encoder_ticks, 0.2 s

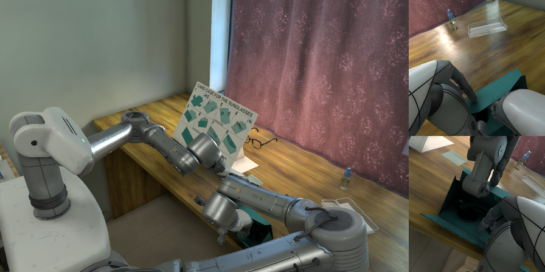R joints 93 46 -92 121 -127 68 -74, 518 -31 767, -3 14 -99, 100 4 -3, 46, tips 12 8 133, 16 94 135, 7 47 80, -11 44 72. L joints 70 48 -65 128 56 -76 95, 563 2 845, -18 -32 -93, -98 14 14, 21, tips 15 -25 122, 17 -77 123, 7 -47 80, -11 -43 71. Torso joints 538. Base. Camera 13 -552 1565, 51 69 -51, 81 -59 2
3111,2576,1003,3419,606,2822,1205,46,12,8,133,16,94,135,7,47,80,-11,44,72,2845,2589,1312,3505,2681,1186,3128,21,15,-25,122,17,-77,123,7,-47,80,-11,-43,71,538,0,0,2048

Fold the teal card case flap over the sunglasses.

3106,2575,999,3405,620,2808,1190,46,12,9,133,17,94,135,6,47,81,-11,44,72,2854,2583,1311,3484,2700,1185,3112,21,15,-25,122,16,-76,124,7,-47,80,-11,-44,72,538,0,0,2048
